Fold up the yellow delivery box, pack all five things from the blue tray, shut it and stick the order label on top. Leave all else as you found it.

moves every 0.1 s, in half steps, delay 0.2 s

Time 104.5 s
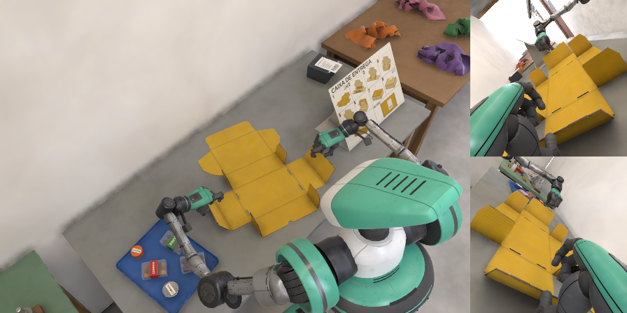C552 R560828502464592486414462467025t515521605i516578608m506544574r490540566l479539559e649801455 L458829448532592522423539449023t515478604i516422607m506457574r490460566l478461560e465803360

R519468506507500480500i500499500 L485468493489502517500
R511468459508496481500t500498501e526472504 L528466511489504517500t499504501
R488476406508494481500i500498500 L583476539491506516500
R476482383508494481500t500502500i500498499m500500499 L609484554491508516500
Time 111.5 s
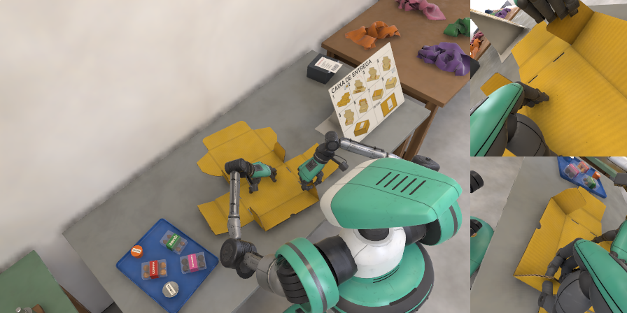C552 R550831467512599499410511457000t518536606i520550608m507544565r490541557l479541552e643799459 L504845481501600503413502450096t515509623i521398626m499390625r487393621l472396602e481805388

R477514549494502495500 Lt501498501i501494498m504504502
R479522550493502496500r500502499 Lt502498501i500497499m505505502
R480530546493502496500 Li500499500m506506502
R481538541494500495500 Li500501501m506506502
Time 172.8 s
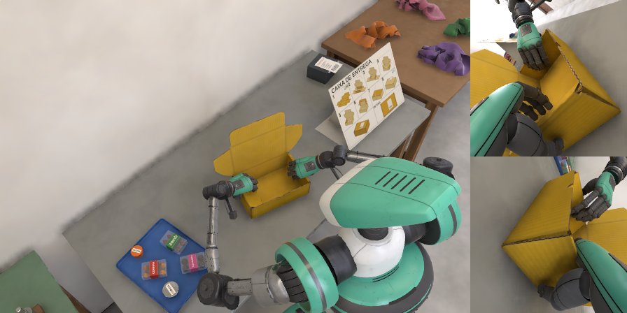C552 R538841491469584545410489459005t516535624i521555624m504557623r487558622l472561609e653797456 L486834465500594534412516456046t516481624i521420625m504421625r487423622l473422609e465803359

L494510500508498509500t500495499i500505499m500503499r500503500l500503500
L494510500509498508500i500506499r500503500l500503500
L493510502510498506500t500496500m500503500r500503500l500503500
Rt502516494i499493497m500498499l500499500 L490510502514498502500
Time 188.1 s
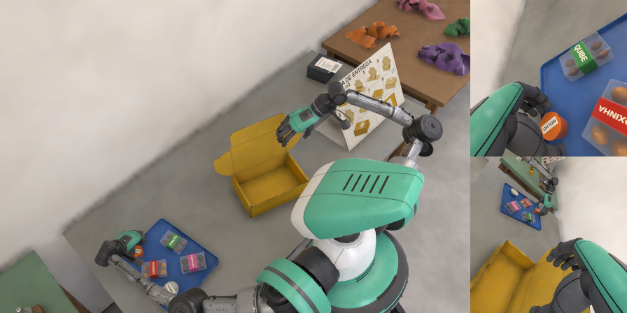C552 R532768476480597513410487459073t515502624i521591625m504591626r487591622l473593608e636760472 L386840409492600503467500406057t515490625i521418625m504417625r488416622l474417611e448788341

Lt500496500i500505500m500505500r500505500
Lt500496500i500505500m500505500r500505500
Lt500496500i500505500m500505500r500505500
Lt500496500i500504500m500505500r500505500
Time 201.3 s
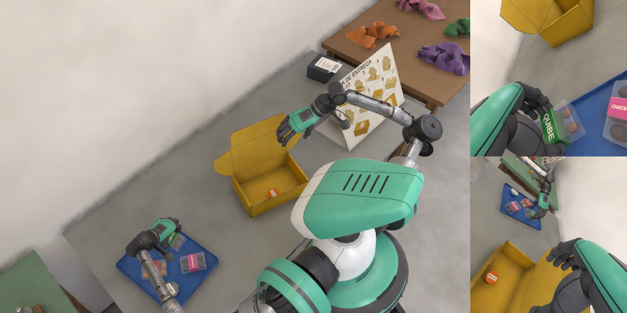C552 R532768475480597513410487459073t515502624i521591625m504591626r487591622l473593608e636760472 L419830418499599516451514414052t515489624i521422626m503421625r487421621l473425609e453797325

L575464559500512500500
L593476571500514500500
L601482573500516500500
L603482572500516500500e502506556
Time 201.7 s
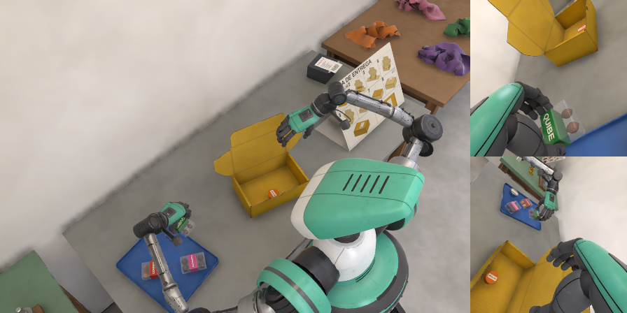C552 R532768475480597513410487459073t515502624i521591625m504591626r487591622l473593608e636760472 L432819428500599516445514418052t515489624i521422626m503421625r487421621l473425609e451795329

L605482571502516499500e506502561
L605482571502518499500
L605484568502518499500
L605488568500518500500
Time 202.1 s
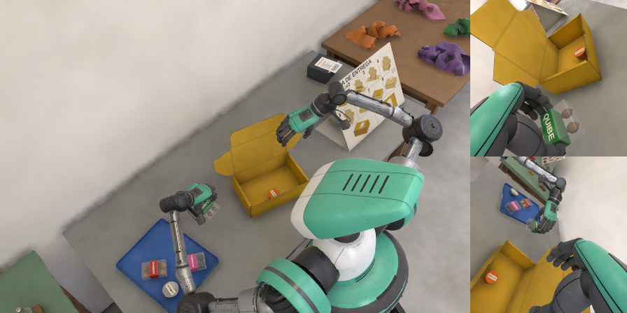C552 R532768476480597513410487459073t515502624i521591625m504591626r487591622l473593608e636760472 L452816442502599516436514424052t515489624i521422626m503421625r487421621l473425609e452797342

L605490568500518500500
L607494567502520499500
L605498568502520499500
L606502570502520499500
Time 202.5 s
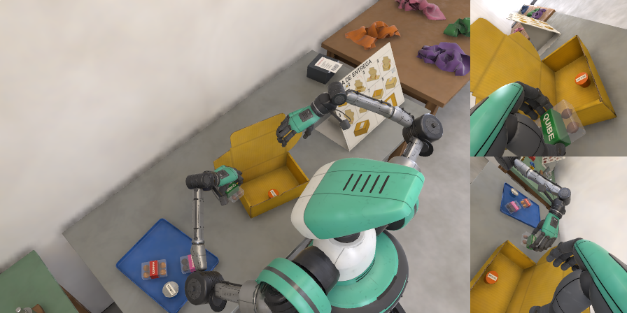C552 R532768476480597514410487459073t515502624i521591625m504591626r487591622l473593608e636760472 L478813459505599515425514435052t515489624i521422626m503421625r487421621l473425609e457797359

L605508571501520502500
L603512572501520502500
L601516573502520499500e558470579
L594520568502518499500e550456570
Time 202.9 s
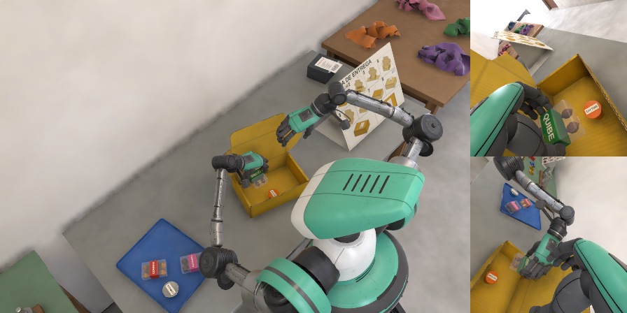C552 R532768475480597514410487459073t515502624i521591625m504591626r487591622l473593608e636760472 L498814472507599514417513446052t515489624i521422626m503421625r487421621l473425609e466795377

L556514543502510499500e529466541
L516504514
L497498499502500499500
hold
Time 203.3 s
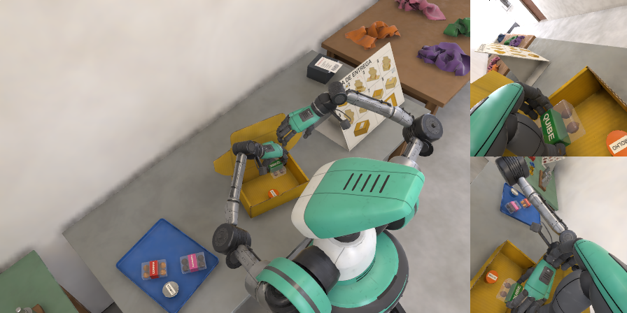C552 R532768476479597513410487459073t515502624i521591625m504591626r487591622l473593608e636760472 L517817486509599513411514457052t515489624i521422626m503421625r487421621l473425609e477788391

L499506498t498488499i500507499
L500540500e491502494
L501574502e488500493
L498586501e492502495
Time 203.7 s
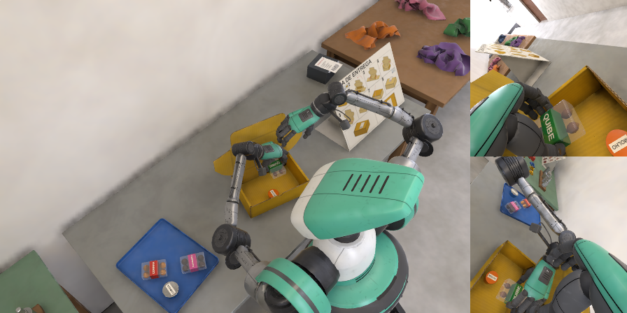C552 R532768475480597513410487459073t515502624i521591625m504591626r487591622l473593608e636760472 L517819486509599514411514457052t514489624i521422626m503421625r487421621l473425609e477788391

L499582498e498504497
L499562498t501487499i500506499e502502499
L500540500t501490500i500504500m500503500e501498502
L500520500t500497500i500501500m500501500r500501500
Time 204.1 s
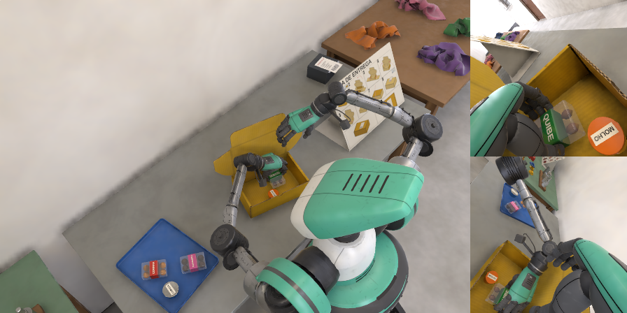C552 R531767476480597513410487459073t515502624i521591625m504591626r487591622l473593608e636760472 L517837486509599514411514457052t513489624i521422625m503421625r487421621l473425609e475788390

Lt500501500i500499500m500499500r500499500l500499500
Li500499500m500499500r500498500l500498500
Lt500502500i500498500m500498500r500498500l500497500
Lt500502500i500498500m500497500r500497500l500497500
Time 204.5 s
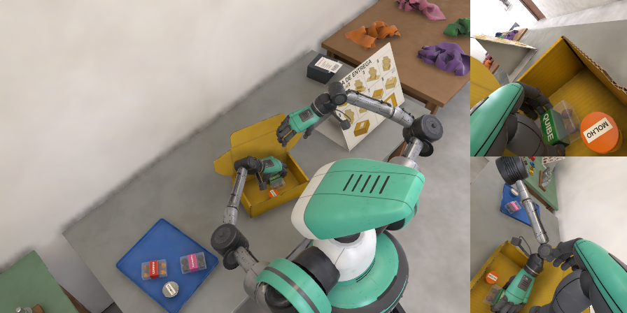C552 R532767475480597514410487459073t515502624i521591625m504591626r487591622l473593608e636760472 L517840486509599514411514457054t514490624i521421626m503420625r487420621l472425609e476788390

Lt500505500i500496500m500496500r500496500l500496500
Lt500502500i500495500m500496500r500496500l500495500
Lt501500500r500497500l500491500
hold
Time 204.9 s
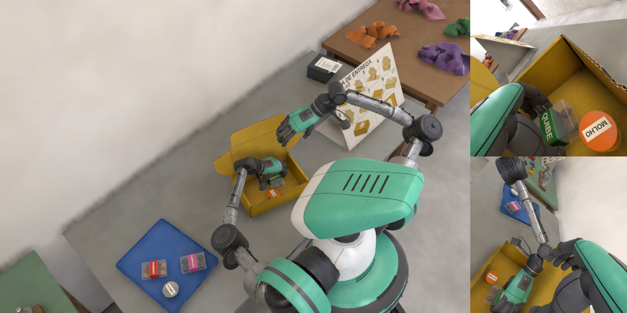C552 R532768476480597513410487459073t515502624i521591625m504591626r487591622l473593608e636760472 L517841486509599514411514457059t514492624i521419626m503417625r487417622l472422609e476788390

Ll500495500
Lt501499500m501500500
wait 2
L500470500e487476501
L500438500e476458503
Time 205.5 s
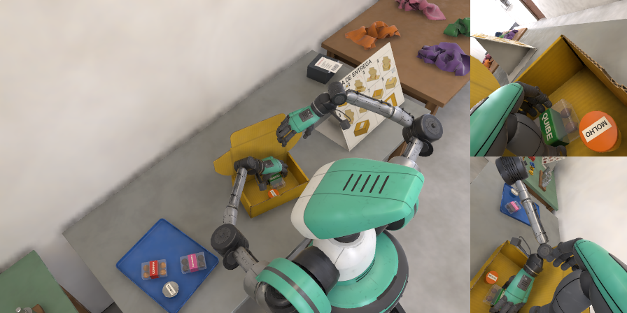C552 R532768476480597513410487459073t515502624i521591625m504591626r487591622l473593608e636760472 L517841486509599514411514457062t515492624i521415626m504415625r487414621l472412609e476788390

L498408497e474450500
L492398488498498501500i500499500m500499500r500499500e469452492
L465418461498486504500e441462460
L436456429497474507500t500501500i500499500m500498500r500498500l500499500e415476424
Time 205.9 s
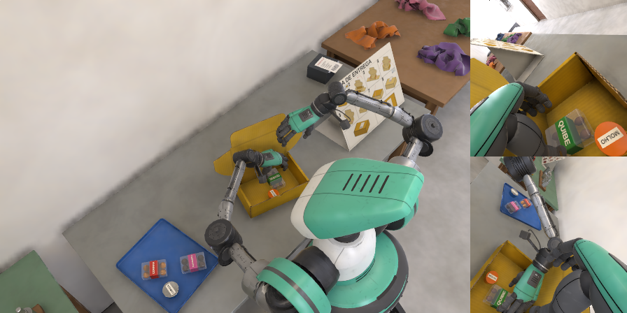C552 R532767476479597513410487459073t515502624i521591625m504591626r487591622l473593608e636760472 L516826485509599514411514457062t515492624i521415626m504415625r487414621l472412609e471781390

L416478409495468508500e412478400
L410490401493464507500t500502500i500498500m500498500r500498500l500498500e423478390
L409498402493460507500e435478387
L410502403491456508500t500502500m500498500e449478388
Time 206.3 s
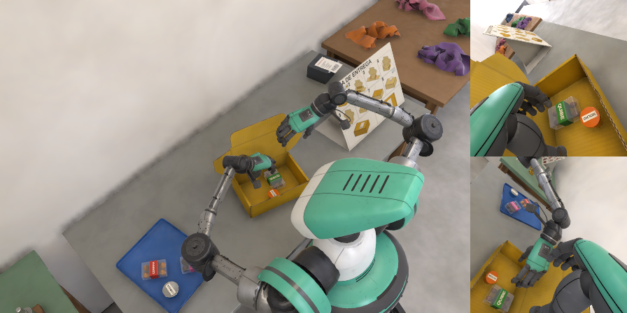C552 R531767476479597513410487459073t515502624i521591625m504591626r487591622l473593608e636760472 L502817470501599512421508440064t515493624i521414626m504413625r487413622l472411609e456774376

L408506405490454506500m500499500r500499500l500498499e463482386
L405504404490452506500t500502500i500498500m500498500r500498500l500497499e474480389
L406508401487450506500m500499500e484480389
L407508403486450504500t500502500m500498500r500498500l500496499e495482399
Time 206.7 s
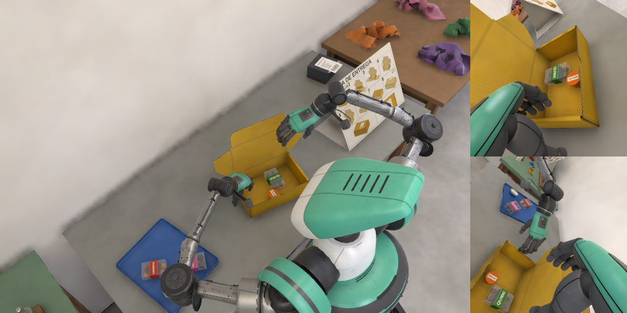C552 R532767476479597513410487459073t515502624i521591625m504591626r487591622l473593608e636760472 L481817449493600505445500417067t515495624i521412626m504412625r487411622l473412609e444769350

L407506403488448503500e504484398
L409506402488448503500t500502500i500498500r500499500l500498499
L411506398488450503500m500499500
L413506397487450501500t500502500m500499500r500498500
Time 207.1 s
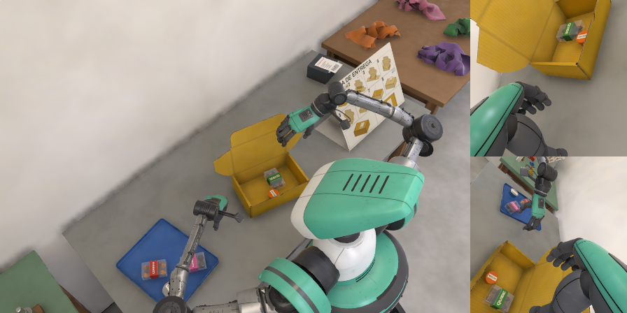C552 R532768476479597513410487459073t515502624i521591625m504591626r487591622l473593608e636760472 L461818427490599494480492402071t515496624i521410626m504410625r487409622l473408608e442766327

L418504394487452499500m500499500
L425504398490458499500
L453504435493474500500
hold
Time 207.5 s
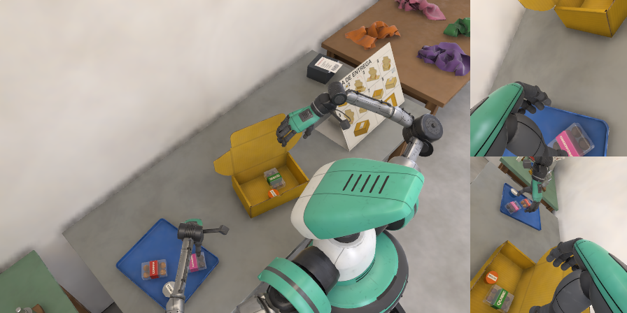C552 R532768476479597513410487459073t515502624i521591625m504591626r487591622l473593608e636760472 L443819404495598482516483403074t515498624i521409626m504409625r487408622l472407608e448763306

L498500501
hold
hold
hold
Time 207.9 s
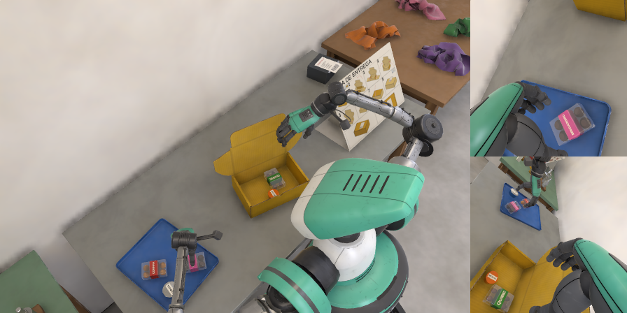C552 R532768475480597513410487459073t515502624i521591625m504591626r487591622l473593608e636760472 L440820398496598480523481405074t515498624i521409626m504409625r487407622l472407608e451763300

L500538500500502500500
L498576501500504500500
L498582501500504500500
L498568501
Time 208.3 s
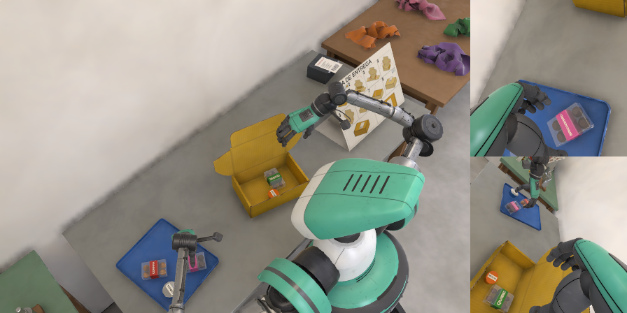C552 R532767475479597514410487459073t515502624i521591625m504591626r487591622l473593608e636760472 L439825398496598480522481404074t515498624i521409626m504409625r487407622l472407608e450763300

L500554500500502500500
L500542500e495502508
L502524499
hold
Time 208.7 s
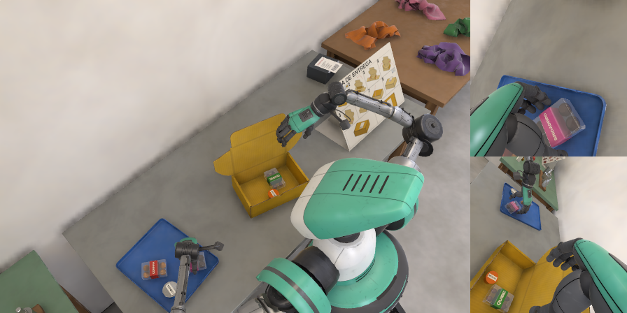C552 R532768476480597513410487459073t515502624i521591625m504591626r487591622l473593608e636760472 L439838398496598479521481404074t515498624i521409626m504409625r487407622l472407608e450767302

hold
Lt500498500i500501500m500503500r500503500l500508502
Lt500496500i500504500m500505500r500505500l500510502
Lt500496500r500505500
Lt500496500i500504500m500505500r500505500l500505500
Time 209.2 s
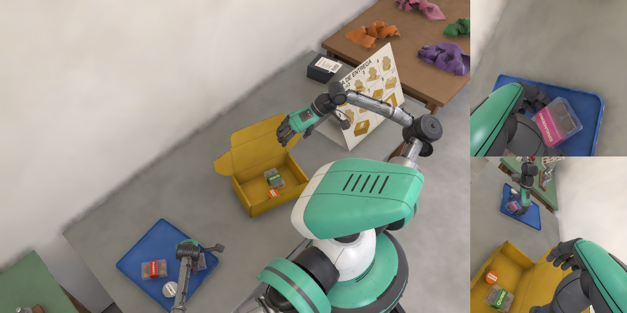C552 R532767475479597513410487459073t515502624i521591625m504591626r487591622l473593608e636761472 L439841398495598480520481404074t515498624i521409626m504409625r487408622l472408608e449767303

Lt500496500i500504500m500505500r500505500l500504500
Lt500496500i500504500m500505500r500505500l500504500
Lt500496500i500504500m500505500r500505500l500504500
Lt500496500i500505500m500505500r500505500l500504500
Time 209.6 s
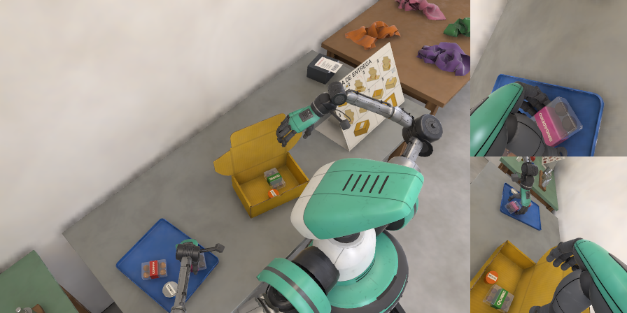C552 R532768476480597513410487459073t515502624i521591625m504591626r487591622l473593608e636761472 L439841398495598480520481404065t515494624i521413626m504415625r487414622l472418609e449767303

Lt500496500m500505500r500505500l500504500
Lt500501500i500505500m500501500r500505500l500504500
Li500505500r500505500l500504500
Li500505500m500499500r500505500l500504500
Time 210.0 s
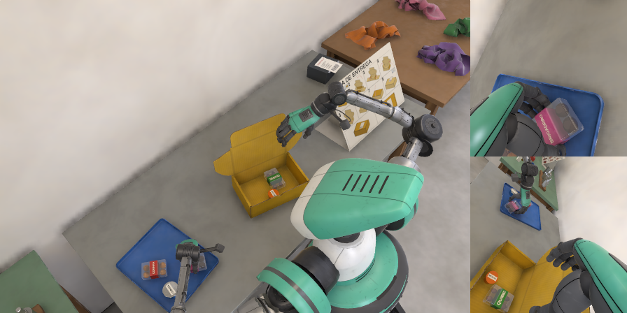C552 R532768475480597513410487459073t515502624i521591625m504591626r487591622l473593608e636761472 L439841398495598479520481404055t515490624i521419626m504420626r487421622l472423609e449767303

Lt500494500i500501500m500502500r500502500l500498500
Lt501488499i500501499m500503499
Lt501483499i500503499m500504499
Lt500486499
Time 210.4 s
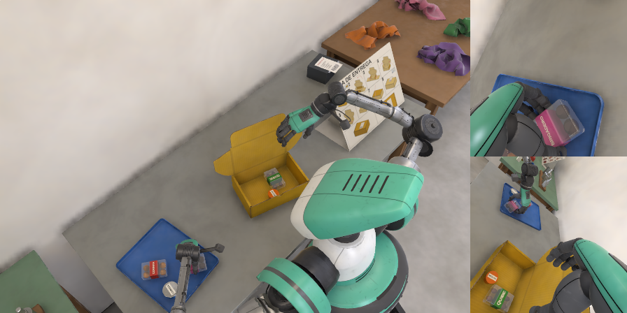C552 R532768475480597513410487459073t515502624i521591625m504591626r487591622l473593608e636761472 L439841398495598479520481404056t515493624i521422626m504420626r487425622l472428609e449767303

Lt499487499i500507499m500505499l500501500
hold
hold
L500480500i500507500
L500458500
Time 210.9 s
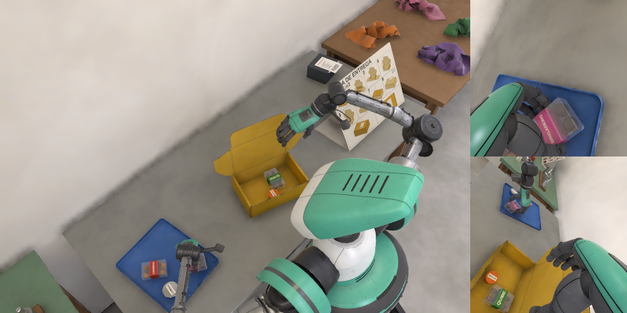C552 R532768475480597513410487459073t515502624i521591625m504591626r487591622l473593608e636761472 L439841398495598480520481404052t516489624i521421625m504421625r487423622l472425609e449767303

L500428500
L506410506500502500500
L526422533500514500500
L549444566500528500500
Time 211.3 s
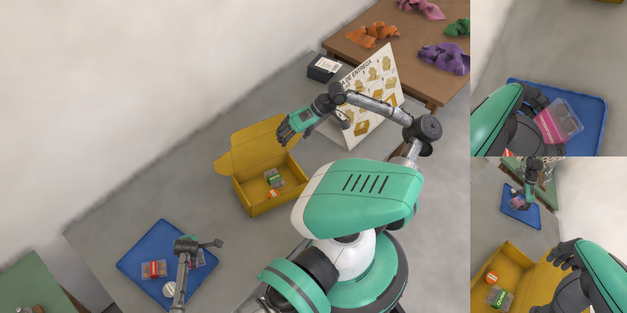C552 R532768475480597513410487459073t515502624i521591625m504591626r487591622l473593608e636761472 L439830398495598480520481404052t516489624i521421626m504421625r487423622l472425609e450765301

L565462591498538501500
L576474603498546501500e467498604
L582478606500550500500
L586478604500552500500
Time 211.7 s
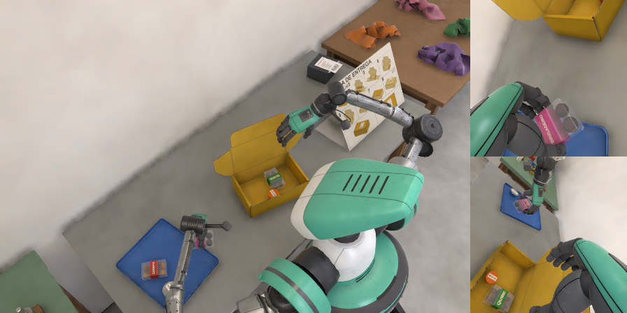C552 R532767475480597514410487459073t515502624i521591625m504591626r487591622l473593608e636761472 L448819411491598481503481402052t516489624i521421626m504421625r487423622l472425609e445764312

L587484603500554500500
L586486604502556499500
L587492603502556499500e520502625
L586498601502554499500e533502626
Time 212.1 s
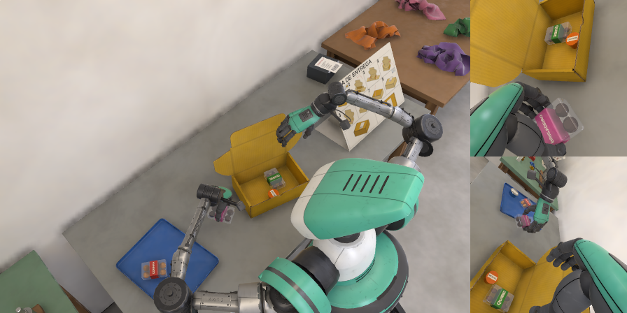C552 R532768475480597514410487459073t515502624i521591625m504591626r487591622l473593608e636760472 L469815437484598486460480411052t516489624i521421626m504421625r487423622l472425609e442764339

L583506604500552500500t498488499r501503499e549508625
L581512605500552500500e564514623
L579518609503552501500e580512622
L570524602503550501500e593514612
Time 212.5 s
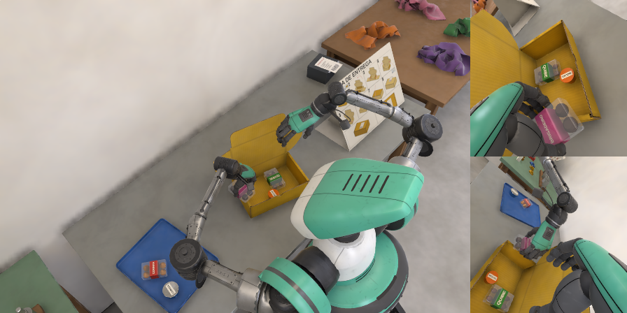C552 R532768476480597514410487459073t515502624i521591625m504591626r487591622l473593608e636760472 L485815457480598492431480431052t515489624i521421626m504421625r487423622l472425609e449766367

L541514564502532499500t499487499r500502500e565508568
L511504521
hold
hold
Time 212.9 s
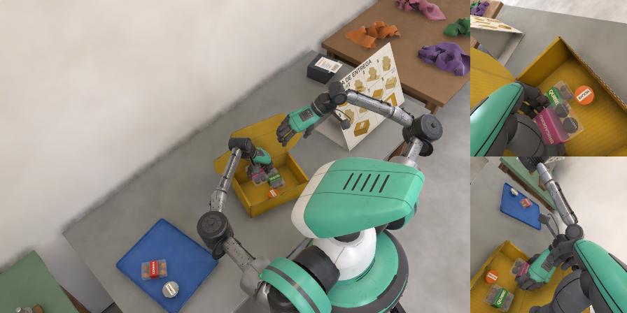C552 R532768476480597513410487459073t515502624i521591625m504591626r487591622l473593608e636760472 L500819478479598499411481458052t514489624i521421626m504421625r488423622l472425609e467768389

hold
L500500500
L500522500
L499558498
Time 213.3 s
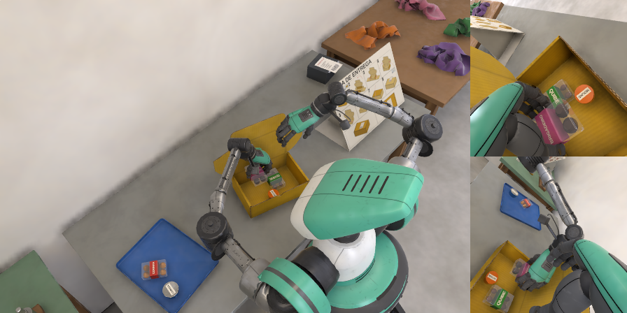C552 R531767475480597513410487459073t515502624i521591625m504591626r487591622l473593608e636760472 L499819477479598500411481458052t514489624i521421626m504421625r487423622l472425609e466768389

L499584498
L500586500
L500572500t501487499
L500552500
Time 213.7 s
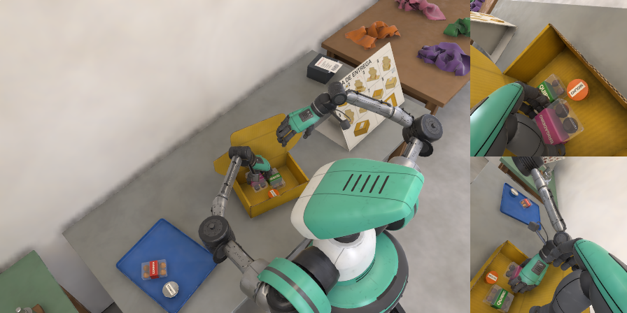C552 R532768475480597513410487459073t515502624i521591625m504591626r487591622l473593608e636760472 L499832477480598499411481458052t514489624i521421626m504421625r487423622l472425609e467773389

L500530500t500493500i500503500m500502500r500501500e506508501
L502512499t499500500i500501500m500499500r500499500
Lt499501500i500499500l500499500
Lt499501500i500498500m500498500r500498500l500498500
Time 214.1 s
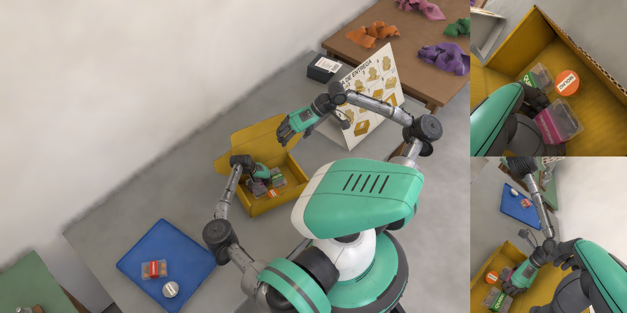C552 R532767476479597513410487459073t515502624i521591625m504591626r487591622l473593608e636760472 L499842477479598500411481458053t515490625i521421626m504421625r487423622l472425609e469779389

Lt500501500i500497500m500497500r500497500l500497500
Lt500502500i500496500m500497500r500496500l500496500
Lt500503500i500493500m500495500r500493500l500491500
Lt500502500i500492500m500496500l500490500
Lt501500500i500492500
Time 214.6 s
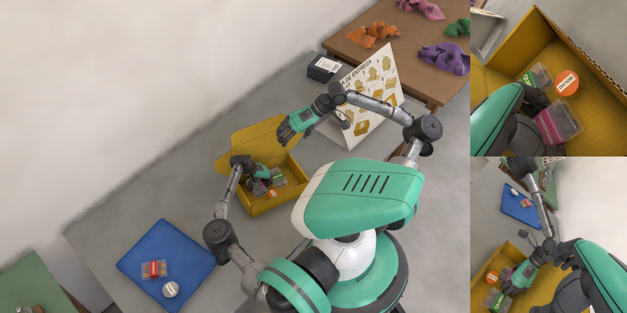C552 R532768475480597513410487459073t515502624i521591625m504591626r487591622l473593608e636760472 L499842477480598500411481458058t514492625i521420625m504418625r487420622l472422609e469779389

Lt501499500i500493500
Li500493500
Lt500499500
Li500493499
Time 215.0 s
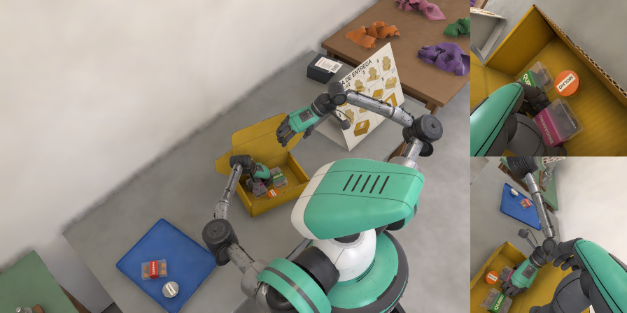C552 R532767475480597513410487459073t515502624i521591625m504591626r487591622l473593608e636760472 L499842477480598500411481458063t515493625i521416626m504415625r487414622l472412609e469779389

hold
hold
L500474500
L500440500
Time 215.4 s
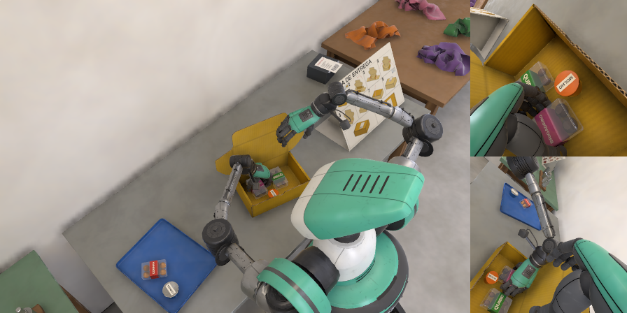C552 R532768475480597513410487459073t515502624i521591625m504591626r487591622l473593608e636760472 L499842477480598500411482458063t515493625i521413625m504415625r487414622l472412609e469779389

L499408498i500503501
L492396488m500499500r500499500l500499500e476450489
L468414457502500499500i500504501e450460459
L441446423501500497500t500501500i500501500m500498500r500498500l501498500e429482427
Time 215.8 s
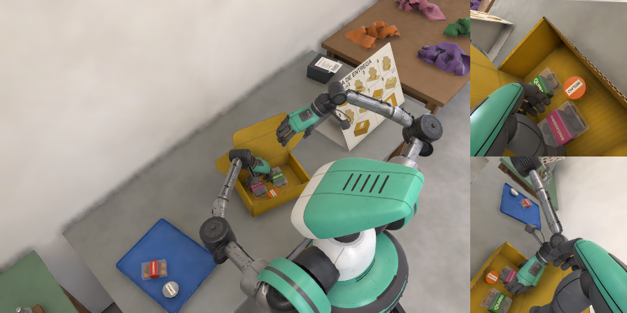C552 R532768476480597513410487459073t515502624i521591625m504591626r487591622l473593608e636760472 L499830477480598500411481458065t515493625i521410625m504415625r487414622l472412609e467774389

L423470402501498494500e424498404
L415484393501498494500t500502500i500499500m500498500r500498500e431504388
L414492391501498494500l500498499e443506382
L415496393501498494500t500502500i500498500m500498500r500498500l499497499e456506383
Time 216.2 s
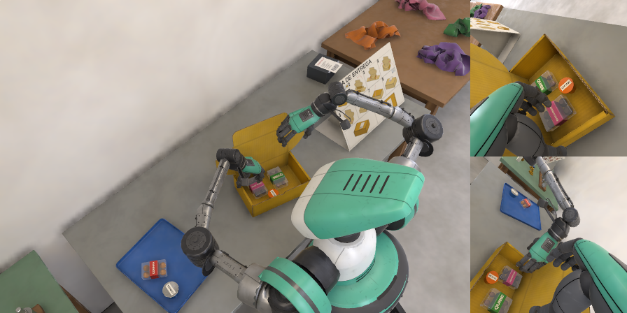C552 R532768476479597513410487459073t515502624i521591625m504591626r487591622l473593608e636760472 L488817463481598501411484457065t515493625i521413625m504413625r487412622l473411609e454769374

L412502395501498494500e469506385
L410508393500500493500t500502500i500498500m500498500r500498500l499495499e480506387
L409510395500500493500e490502392
L410512396t500502500i500498500m500498500r500498500l500497499e499500398
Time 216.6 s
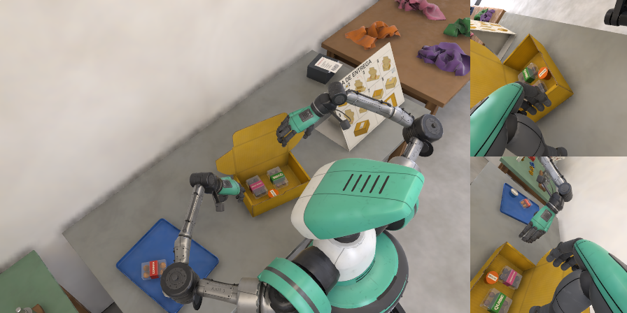C552 R532768475479597513410487459073t515502624i521591625m504591626r487591622l473593608e636760472 L469816440485599504411488455068t515495625i521411626m504411625r487411622l473411609e444770348

L412512395501500494500t500502500e506500406
L413514394501500494500t500502500i500498500m500498500r500498500l500498499e511496410
L414514391501502494500e515490419
L417510392501502494500t500502500
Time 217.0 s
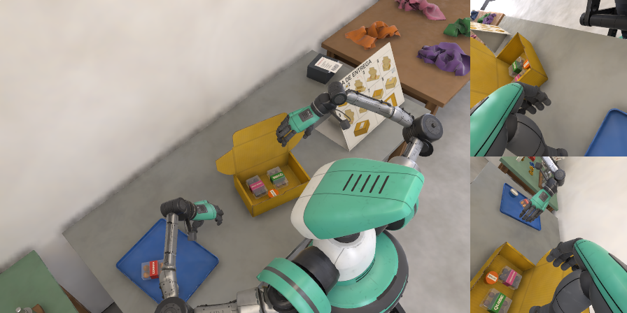C552 R532767475479597513410487459073t515502624i521591625m504591626r487591622l473593608e636760472 L450817418489599505411493455072t515497625i521409626m504409625r487409622l472407608e443770325

L422506389501502494500i500499500m500499500r500499500
L427506385500502496500t500502500i500498500m500498500r500498500l499496499
L432502382500502496500
L440498388500502496500i500499500m500499500
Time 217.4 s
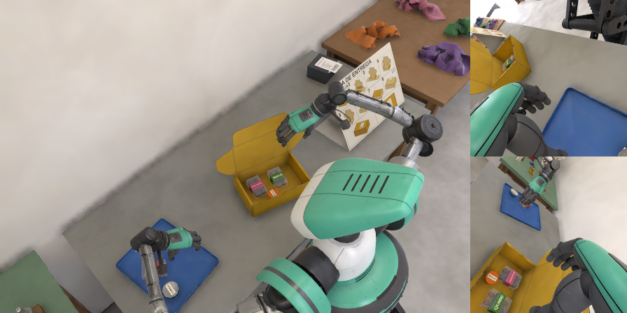C552 R532767475479597513410487459073t515502624i521591625m504591626r487591622l473593608e636760472 L432820394493599507410497456075t515499625i521408626m504408625r487407622l473409609e447768308

L465498430
hold
L498500501
hold
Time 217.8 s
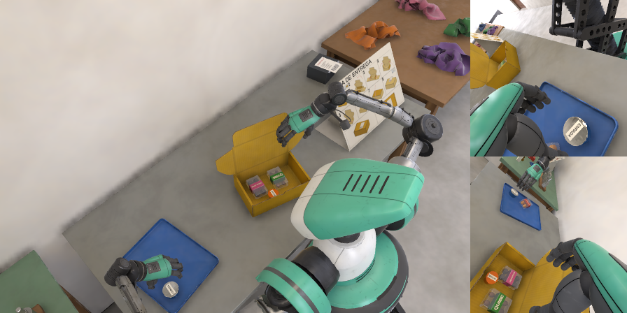C552 R532767475480597513410487459073t515502624i521591625m504591626r487591622l473593608e636760472 L420820372496600509410500457078t515500625i521406626m504406625r487406622l472405607e451765299

L501506502
L501538502
L502572503
L500578504
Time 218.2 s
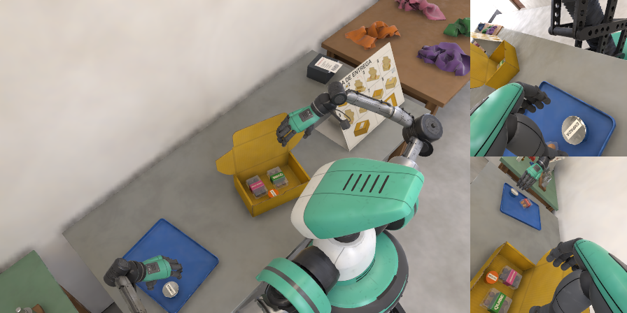C552 R532768476480597513410487459073t515502624i521591625m504591626r487591622l473593608e636760472 L420820372496600508410500457078t515500625i521406626m504406625r487406622l472405607e451765299

L499564503
L500552500
L502542499e497504507
L500522500
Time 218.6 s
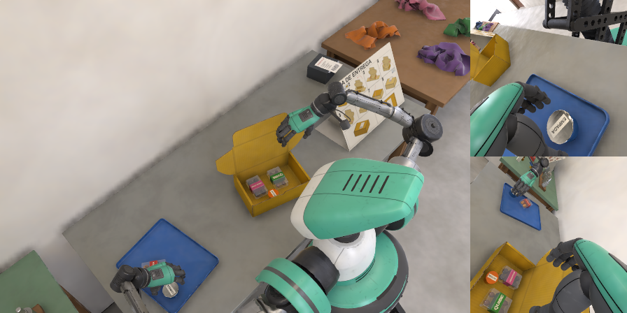C552 R531768476480597513410487459073t515502624i521591625m504591626r487591622l473593608e636760472 L420835373496600508410500457078t515500625i521406626m504406625r487406622l472405607e451769301

L500504500
hold
Lt500498500i500502500m500503500r500503500
L500500500t500496500i500504500m500505500r500505500l500502501
Lt500496500m500505500
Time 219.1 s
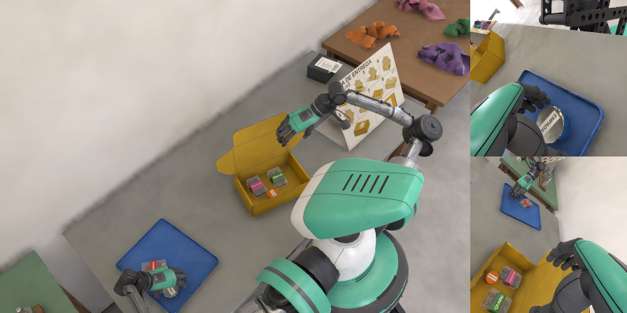C552 R532768476480597513410487459073t515502624i521591625m504591626r487591622l473593608e636760472 L420841373496600508410500457078t515500625i521406626m504406625r487406622l472405607e450770302

Lt500496500i500504500m500505500r500505500l500502501
Lt500496500i500504500m500505500r500505500l501504501
Lt500496500i500504500m500505500r500505500l501504501
Lt500496500i500504500m500505500r500505500l500505501
